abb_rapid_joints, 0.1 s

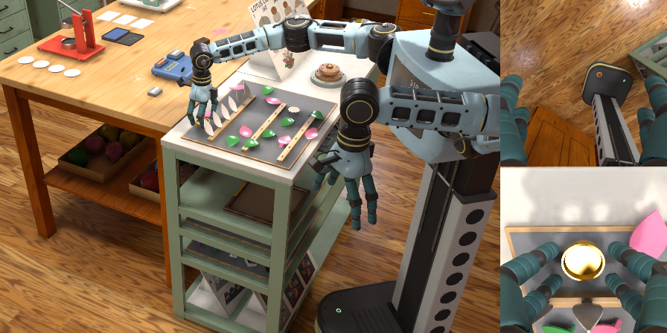R joints 79 52 -94 50 -87 77 -52, 554 -476 898, 0 0 -100, -65 -76 0, 46, tips 19 -31 131, 19 31 131, -19 31 131, -19 -31 131. L joints -14 128 26 99 -53 91 -53, 431 349 1190, 0 0 -100, 24 -97 0, 112, tips 19 66 131, 19 -66 131, -19 -66 131, -19 66 131. Torso joints 737. Base. Camera 855 1163 1918, -22 -78 -59, -97 25 3
T_ROB_R: MoveAbsJ [79.4,52.2,-93.5,50.1,-87.4,76.7,-51.9], vmax, fine, tool0;
T_ROB_R: g_MoveTo 45.7;
T_ROB_R: Set_thumb [18.6,-30.9,131.0];
T_ROB_R: Set_index [18.6,31.1,131.2];
T_ROB_R: Set_middle [-18.6,30.7,131.3];
T_ROB_R: Set_ring [-18.6,-30.8,130.8];
T_ROB_L: MoveAbsJ [-14.2,127.5,25.5,99.2,-53.0,90.6,-53.2], vmax, fine, tool0;
T_ROB_L: g_MoveTo 111.7;
T_ROB_L: Set_thumb [18.6,66.1,131.0];
T_ROB_L: Set_index [18.6,-66.1,131.0];
T_ROB_L: Set_middle [-18.6,-66.1,131.0];
T_ROB_L: Set_ring [-18.6,66.1,131.0];
Set_torso [737.0];
Set_base [0.0,0.0,0.0];

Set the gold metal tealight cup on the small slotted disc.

T_ROB_R: MoveAbsJ [78.3,51.4,-93.5,48.9,-87.3,75.5,-52.4], vmax, fine, tool0;
T_ROB_R: g_MoveTo 45.9;
T_ROB_R: Set_index [18.6,31.3,131.2];
T_ROB_R: Set_middle [-18.6,31.0,131.3];
T_ROB_R: Set_ring [-18.6,-31.0,130.7];
Set_base [-0.2,-0.1,0.0];
